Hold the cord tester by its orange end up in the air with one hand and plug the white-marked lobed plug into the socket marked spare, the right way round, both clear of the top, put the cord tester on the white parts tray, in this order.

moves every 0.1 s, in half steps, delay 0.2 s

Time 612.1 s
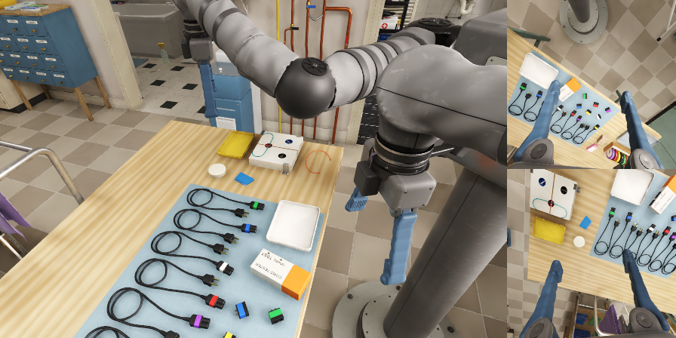C540 R465591425500600500514500401124e517556367 L541603323500600500514500401124e592532258

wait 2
R500500506502498500500
R501498514506498498500
R502498524512496499500
R504496536520492497500
R505492546526490496500
R506488557532486494500
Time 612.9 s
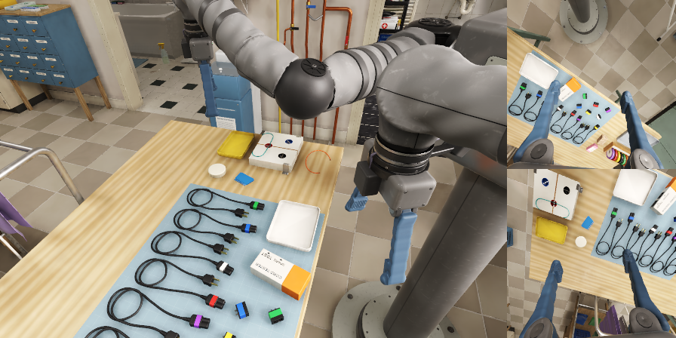C540 R465591427500600503515503401124e517557367 L541603323500600500514500401124e592532258

R508482567539484491500e491550511
R507476573545482489500e491558515
R507466579551480485500e491566517
R507456581555476484500e493572520
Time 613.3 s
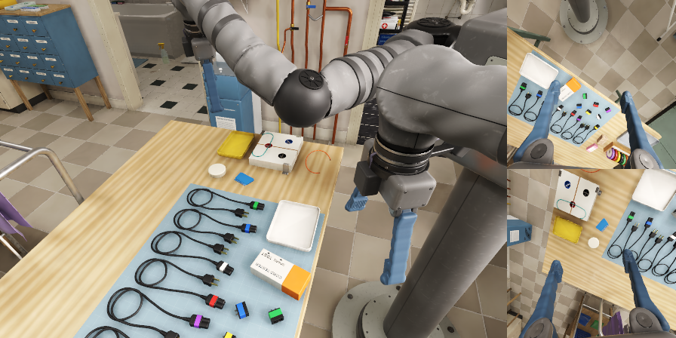C540 R466590435502598519522518404124e516562368 L541603323500600500514500401124e592532258

R507444579562474478500e497578522
R505432575568472474500e498586524
R502418564574470469500e502592526
R497404550581468463500e506600532
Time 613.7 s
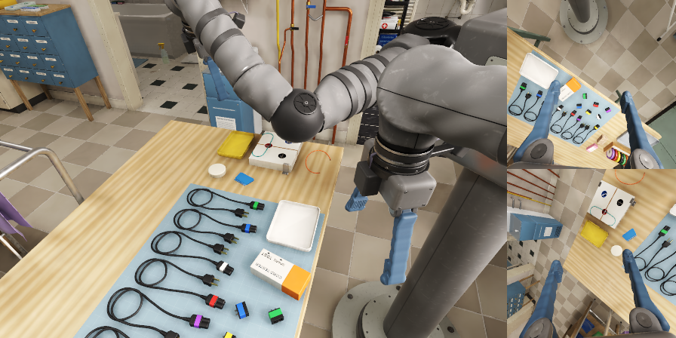C540 R467583448506588546535542416124e514573371 L541603323500600500514500401124e592532258

R490394529585466458500e512604537
R482386503591466452500e517610541
R474382474596468446500e523614546
R466382440602468441500e529618552
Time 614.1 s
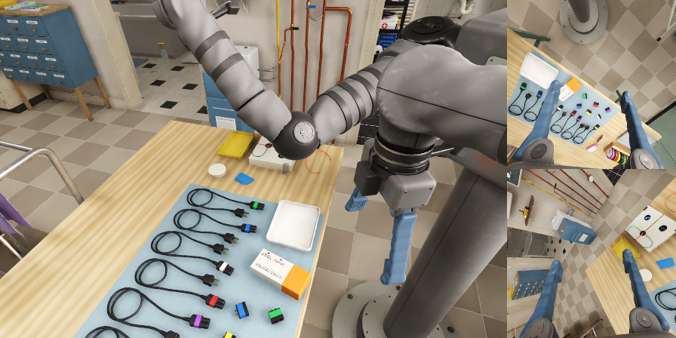C540 R467569457509560579557562446124e515587376 L541603323500600500514500401124e592532258

R458388405609472435500e536620563
R455402369615478428500e541624579
R456418345623490422500e541622605
R467440339632510419500e537614639
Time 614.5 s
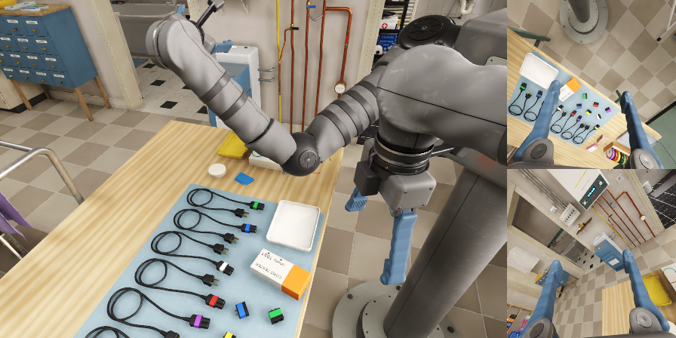C540 R463550450504509600582557492124e519605383 L541603323500600500514500401124e592532258

R482460354631530425500e531596668
R498476384625550436500e522568686
R508486410615562452500e515540693
R515496427607570465500e511514695
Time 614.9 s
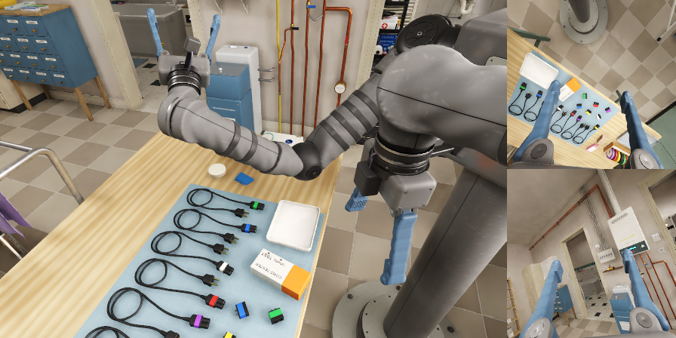C540 R457539427493445583598513516124e524622401 L541603323500600500514500401124e592532258

R519508433604574477500e511492693
R519524429601576487500e513472689
R521542421602576497500e516454683
R530564404605570511500e516436675
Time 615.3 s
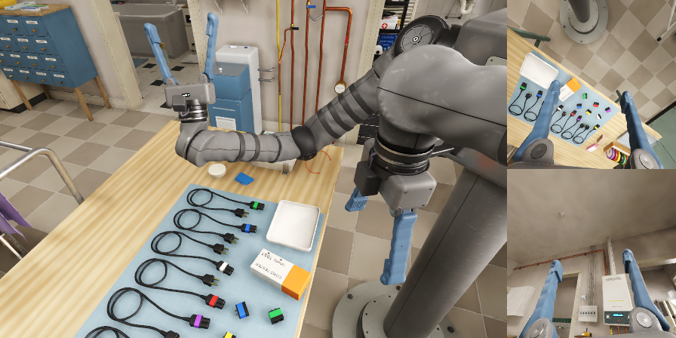C540 R459537413497408539597488480124e527627430 L541603323500600500514500401124e592532258

R557590369614552530500e512420657
R593614338615520544500
R626626322607484549500
R646628325597456545500e480452529
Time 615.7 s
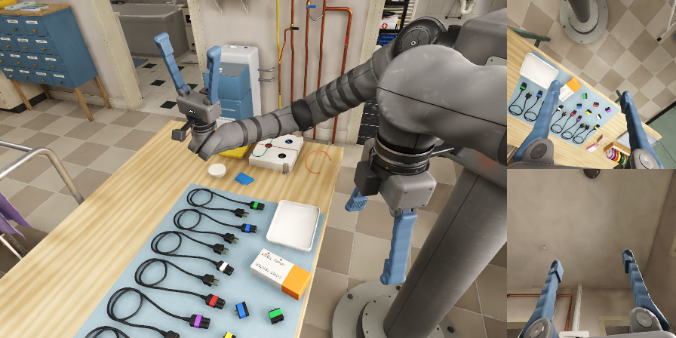C540 R464546399504402483582513444124e529619458 L541603323500600500514500401124e592532258

R655626340588440538500e472468496
R654624356586434532500e468480476
R647626374584434528500e464482464
R638628391586438526500e463484457
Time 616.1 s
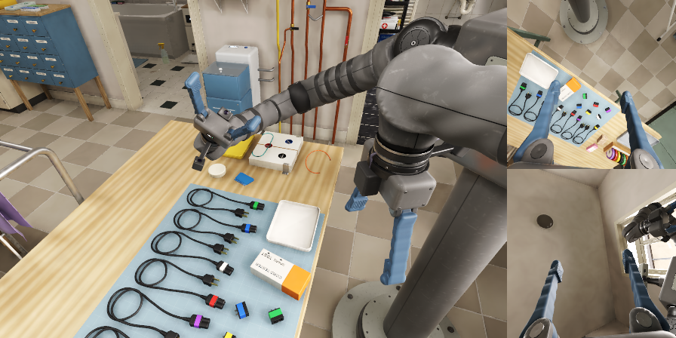C540 R484566371531428438579556475124e527611466 L541603323500600500514500401124e592532258

R622632408588444526500e461482455
R605634425588452526500e463480455
R588634440588462528500e463478455
R569634453586470528500e465476458
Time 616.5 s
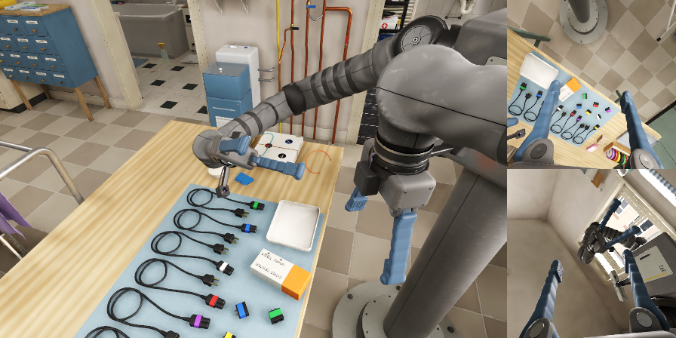C540 R507586352562465430570565530124e522609460 L541603323500600500514500401124e592532258

R550630465584478530500e467476460
R532626474580486531500e468476462
R515618483576492533500e472476464
R503608490572498535500e474476466
